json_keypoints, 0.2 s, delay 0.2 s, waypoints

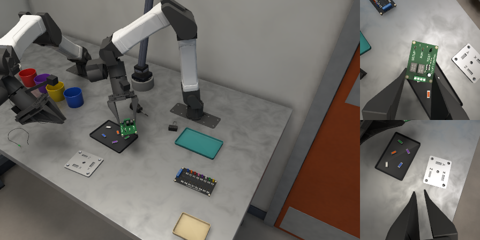R 432 15 977, -17 51 -84, 84 53 15, 16. L 307 174 950, 35 42 -84, 72 -70 -5, 49. Camera 801 672 1549, -65 -38 -66, -52 86 1
{"right": {"points": [452.8, -46.1, 1077.6, 417.2, 5.9, 973.9, 447.4, 25.0, 979.4]}, "left": {"points": [265.4, 124.6, 1051.1, 332.1, 150.5, 948.8, 282.6, 198.5, 951.9]}}

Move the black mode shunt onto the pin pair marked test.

{"right": {"points": [460.9, -61.2, 1078.3, 428.1, -8.2, 974.2, 458.3, 10.8, 980.6]}, "left": {"points": [269.7, 162.3, 1057.2, 329.2, 199.0, 955.3, 282.0, 234.6, 957.7]}}
